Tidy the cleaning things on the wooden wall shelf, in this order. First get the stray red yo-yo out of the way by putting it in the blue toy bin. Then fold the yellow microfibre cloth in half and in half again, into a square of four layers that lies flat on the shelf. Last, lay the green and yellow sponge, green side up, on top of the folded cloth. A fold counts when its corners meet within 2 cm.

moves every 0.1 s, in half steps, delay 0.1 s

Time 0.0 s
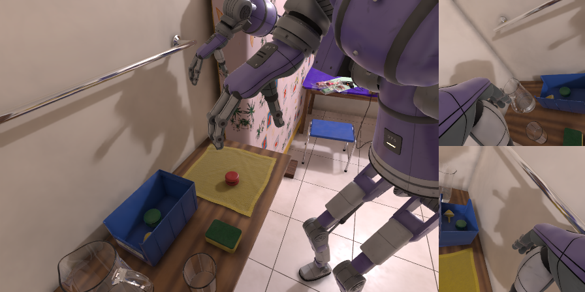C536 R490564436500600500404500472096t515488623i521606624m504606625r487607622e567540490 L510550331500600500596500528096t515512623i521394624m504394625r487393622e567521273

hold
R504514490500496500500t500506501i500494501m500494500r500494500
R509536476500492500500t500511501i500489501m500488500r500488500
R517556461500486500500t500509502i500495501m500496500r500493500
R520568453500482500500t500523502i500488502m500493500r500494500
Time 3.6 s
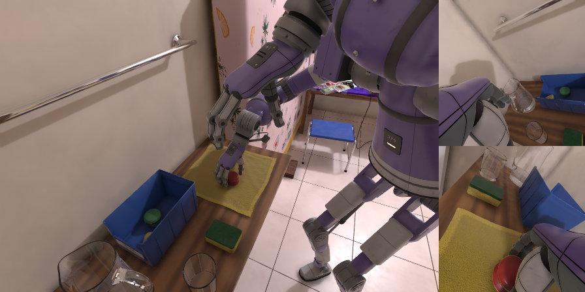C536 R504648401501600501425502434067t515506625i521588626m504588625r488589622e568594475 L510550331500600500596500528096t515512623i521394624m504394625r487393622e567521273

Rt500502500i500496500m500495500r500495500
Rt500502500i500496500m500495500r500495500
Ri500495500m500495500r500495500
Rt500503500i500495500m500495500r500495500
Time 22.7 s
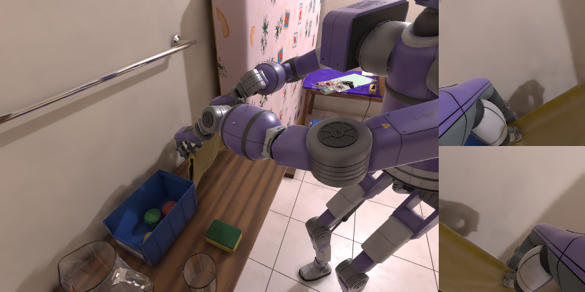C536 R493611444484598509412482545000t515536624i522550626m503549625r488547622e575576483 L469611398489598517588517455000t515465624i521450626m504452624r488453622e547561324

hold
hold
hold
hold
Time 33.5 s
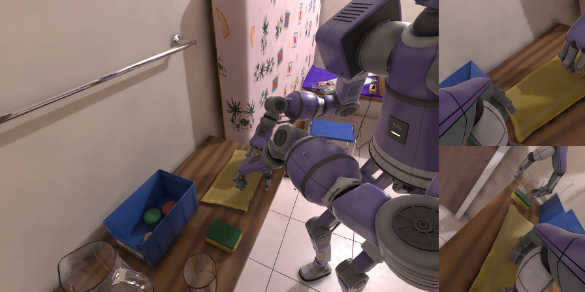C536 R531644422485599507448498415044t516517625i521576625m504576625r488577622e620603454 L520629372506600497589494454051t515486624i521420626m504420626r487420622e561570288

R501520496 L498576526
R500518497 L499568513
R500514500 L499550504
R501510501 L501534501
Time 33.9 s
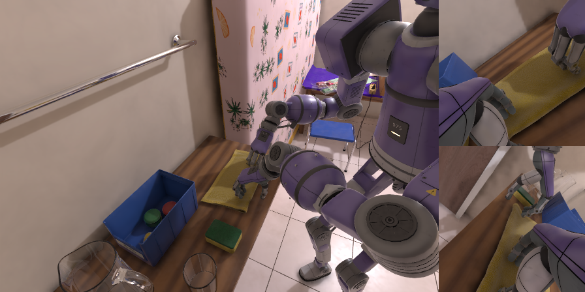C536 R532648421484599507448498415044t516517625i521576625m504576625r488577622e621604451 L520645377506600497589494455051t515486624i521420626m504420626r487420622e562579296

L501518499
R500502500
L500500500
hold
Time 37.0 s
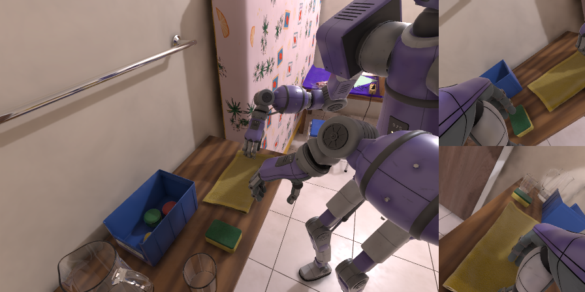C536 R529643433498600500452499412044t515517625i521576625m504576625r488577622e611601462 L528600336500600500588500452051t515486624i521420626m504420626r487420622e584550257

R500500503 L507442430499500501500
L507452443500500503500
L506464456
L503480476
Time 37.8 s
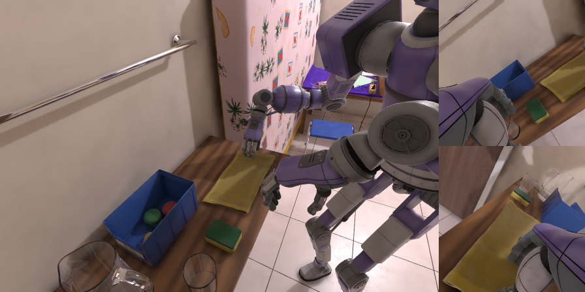C536 R529643433499600499452499412044t515517625i521576625m504576625r488577622e611601463 L530584318499600500588502452051t515486624i521420626m504420626r487420622e601541249

R499504499
R497522494501498499500
R495540490501496499500
R498536493500496500500
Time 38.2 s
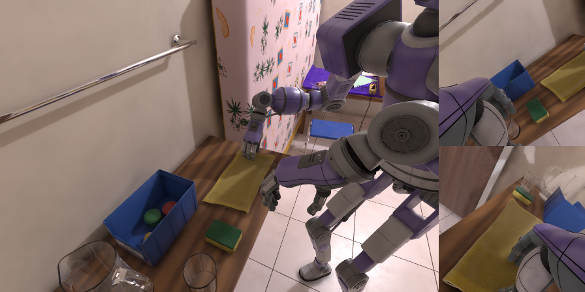C536 R529647433500600500453499412044t515517625i521576625m504576625r488577622e610601462 L530584318499600500588501452051t515486624i521420626m504420626r487420622e601541250

R500522497500498500500
R500512500t500500499
hold
Rm500500501
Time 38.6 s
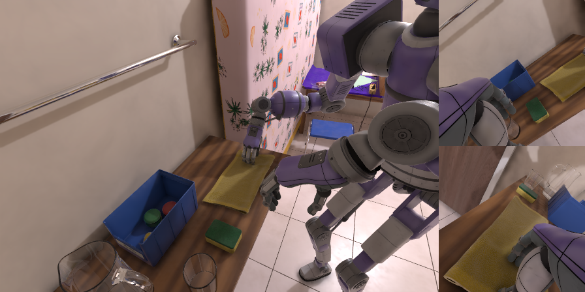C536 R529651432500600500455499411044t515517624i521576625m504576625r488577622e610602461 L530584318498600500588502452051t515486624i521420626m504420626r487420622e601541250

R500506500i501501501
Rt499501500m499501501
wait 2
Rt500503500i500497500m500498500r500497500
Rt500505500i500494500m500495500r500495500
Rr500495500
Ri500494499m500495500r500495500
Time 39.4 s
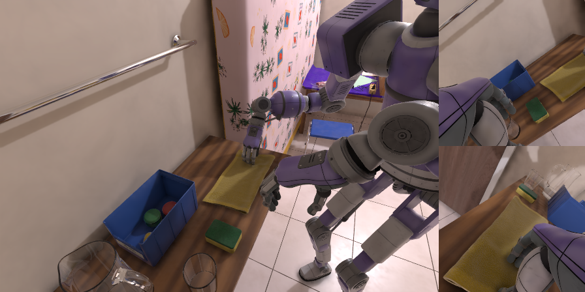C536 R528650432499600499455499411040t515518624i521573626m504573625r488573622e610602461 L530584318499600500588501452051t515486624i521420626m504420626r487420622e601541250

Rt500504500i500494499m500495500r500495500
Ri500494500r500495500
Rt500504500m500496500r500494500
Rt500504500i500496500m500496500r500494500
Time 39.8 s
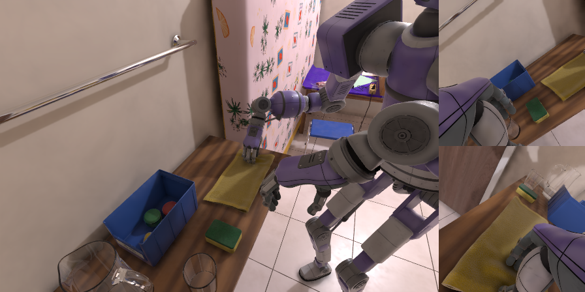C536 R528651432499600500455499411032t515520624i521567625m504568625r488568622e610602461 L530584318499600500588501452051t515486624i521420626m504420626r487420622e601541250

Rt500505500i500494499m500496500r500494500
Rt500505500i500494500m500496500r500494500
Rt500505500m500496500r500494500
Rt500506500i500495500m500496501r500494500
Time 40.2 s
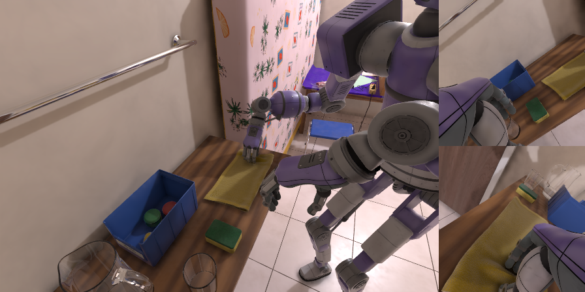C536 R528650432499600500455499411024t515524624i521562626m504563625r488561622e609602461 L530584318499600500588501452051t515486624i521420626m504420626r487420622e601541250

Rt500506500i500494500m500496501r500494500
Rt500506500i500494500m500495500r500494499
Rt500506500i500493500m500495500r500494499
Rt500507500i500492499m500495500r500494500
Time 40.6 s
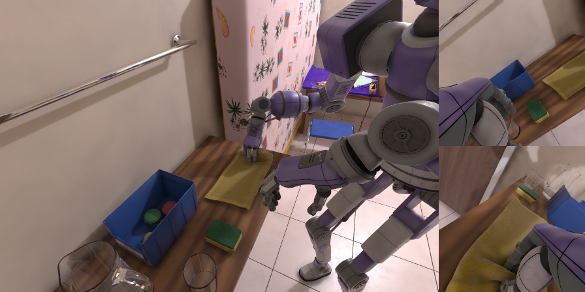C536 R528650432499600500455499411015t515528625i521557626m504558625r488553622e609602461 L530584318499600500588501452051t515486624i521420626m504420626r487420622e601541250

Rt500507500i500492499m500495500r500495500
Rt500504499i500492498m500494500r500496500
Rm500494500
Ri500497499m500494499
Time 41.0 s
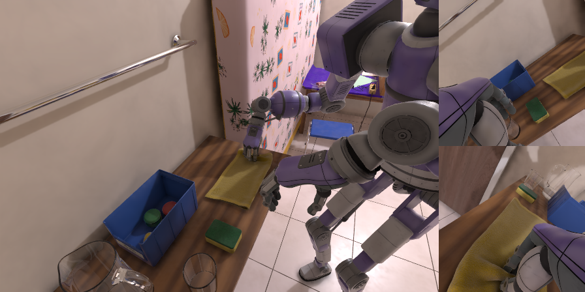C536 R528650432499600500454499411008t515529625i521552626m504553626r487548622e609602461 L530584318499600500588501452051t515486624i521420626m504420626r487420622e601541250

Rt500505499
Rt501517496i499492497m500496498
Rt503528491i498485494m500493496
Rt504536485i498480491m501491494
Rt504536485m501490495
Ri501480491
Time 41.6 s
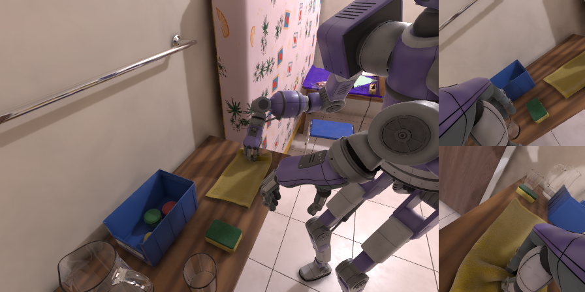C536 R529650432499600500455499411004t514531625i518550625m504551625r487547622e610602461 L530584318499600500588501452051t515486624i521420626m504420626r487420622e601541250

Rm500490495
hold
Ri499479490
R501504499t504536485m501489495
R495488490506500497500
R488468478510502493500
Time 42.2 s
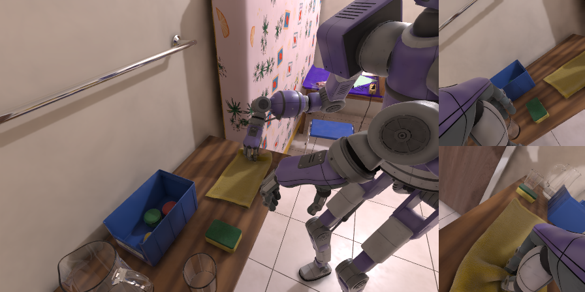C536 R529650432500600500454500411004t515532625i520550626m505551626r487547622e610602461 L530584318499600500588501452051t515486624i521420626m504420626r487420622e601541250

R480450465514502491500i498479490m500489494 L500500500
R476442456517502491500t504536484
R471446449518504489500
R467454442519504488500e407510482
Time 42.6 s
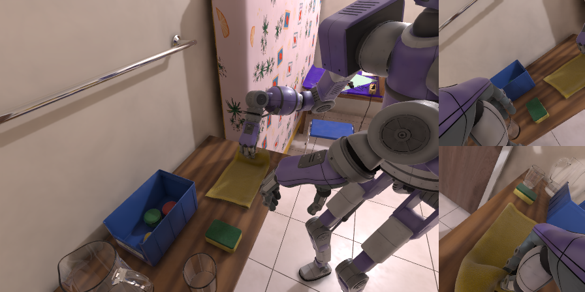C536 R524639424507599512453513413004t515532625i522550626m506551626r487547622e600602463 L530584318498600500588501452051t515486624i521420626m504420626r487420622e601541250

R464466436519502488500e401510468
R461474431519502488500e399508455
R461490431518504489500e406508445
R459504429518504489500e413506435
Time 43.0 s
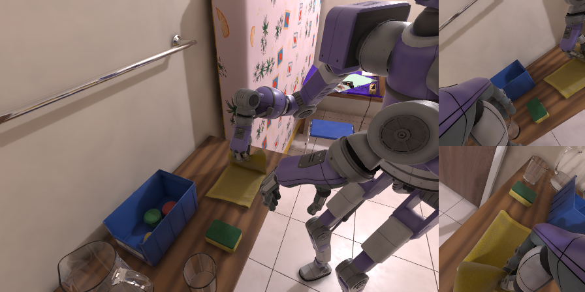C536 R516632410516595526453531417003t515532625i522550626m506550626r487547622e579604457 L530584318499600500588501452051t515486624i521420626m504420626r487420622e601541250

R461518431519502488500e424504429
R464528433519502491500
R468542437519502491500m499489495
R470548444517502491500t504537484
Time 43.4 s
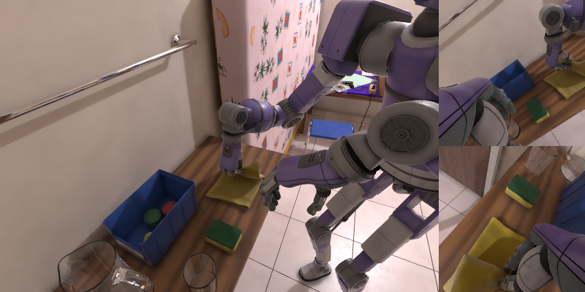C536 R508637396525588540455547424003t515531625i522549625m505550625r487547622e561605441 L530584318499600500588501452051t515486624i521420626m504420626r487420622e601541250

R476546456512502492500
R482536467510502495500t504538484
R491520483m503491495
R497506494501500501500
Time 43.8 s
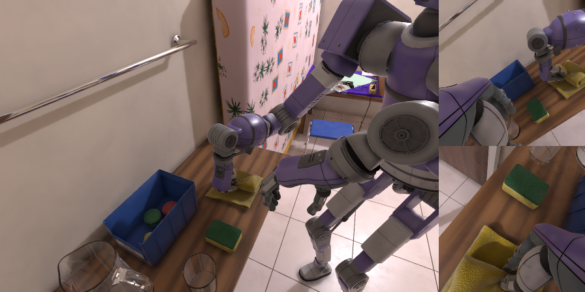C536 R504646387530582548457557430002t515532626i522549625m502548625r488547622e554604429 L530584318499600500588501452051t515486624i521420626m504420626r487420622e601541250

Rt504538483m503490495
R500500500500500500500
hold
hold
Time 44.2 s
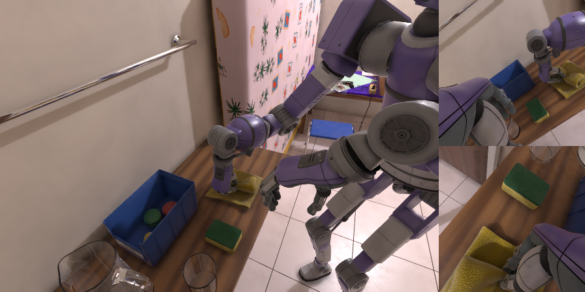C536 R503646387530582548456557430002t516532626i522550625m508549626r488547622e553604428 L530584318499600500588501452051t515486624i521420626m504420626r487420622e601541250

hold
R501498501494500503500t503537484
R503494503488500508500t501523492i498495498m496501499r499512503
R503488506478500512500t499492500i500523503m497522502r498527503
R504484507471500517500t499470499i500542501m498539501r499541500
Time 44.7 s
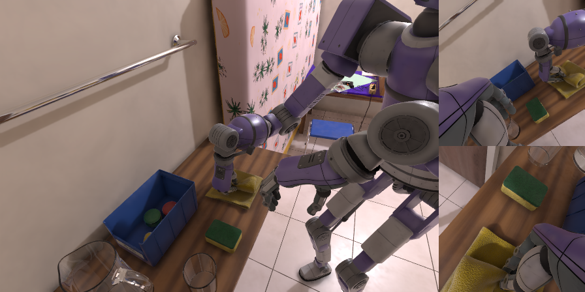C536 R504645387528585544455552428003t516532626i522550626m507549626r487549622e555604430 L530585318499600500588501452051t515486624i521420626m504420626r487420622e601541250

R505478510469500518500t499463499i499538499m499539499r500536498
R506474511468500520500i499526496m499525497r502523497
R506474511468500520500t500489498i499510497m499512497
R507476510468500520500i500503499m500504499
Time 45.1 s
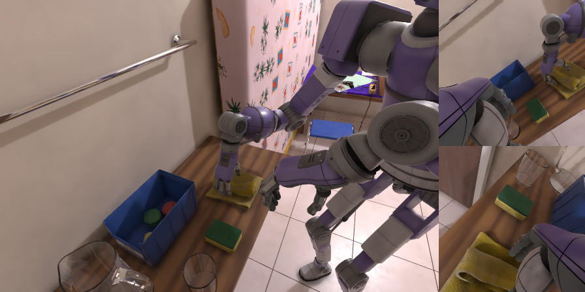C536 R504641388515596523449528418075t515501625i521591626m504591626r487592623e565607439 L530584318499600500588501452051t515486624i521420626m504420626r487420622e601541250

R505480510469500518500t500501500
R506486508469500518500
R504494507472500518500
R503502506474500516500
